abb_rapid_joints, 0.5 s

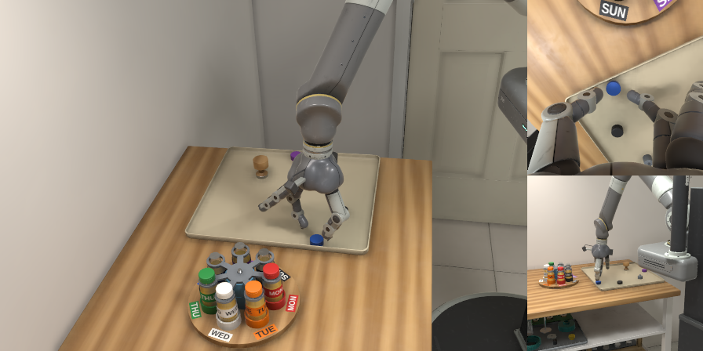R joints -3 43 5 110 -2 26 38, 581 83 55, 6 9 -99, 74 -67 -1, 41, tips 0 -33 176, 30 123 158, 0 31 178, -30 125 157. Torso joints 881. Camera 649 1055 864, 3 -82 -57, -100 2 -8
MoveAbsJ [-2.7,43.2,4.6,110.0,-2.5,26.4,37.7], vmax, fine, tool0;
g_MoveTo 40.9;
Set_thumb [0.0,-33.0,176.0];
Set_index [30.3,123.4,158.2];
Set_middle [0.0,31.2,178.2];
Set_ring [-30.3,124.5,156.6];
Set_torso [881.2];

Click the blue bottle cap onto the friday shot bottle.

MoveAbsJ [-3.0,45.6,4.4,109.1,-2.2,25.2,38.1], vmax, fine, tool0;
g_MoveTo 25.3;
Set_thumb [0.0,-24.6,176.0];
Set_index [30.3,125.1,157.0];
Set_middle [0.0,22.5,178.2];
Set_ring [-30.3,124.6,156.6];
